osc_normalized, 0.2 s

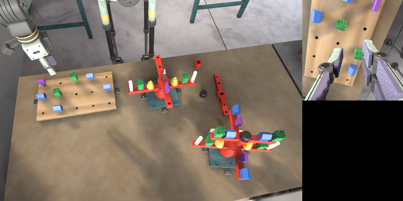R 645 -304 172, 0 1 -100, -95 -33 0, 29. Camera 1126 -23 776, -45 8 -89, 13 99 2

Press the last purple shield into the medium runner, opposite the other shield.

[-0.083, -0.280, -0.166, -0.004, -0.002, -0.233, 0.51]
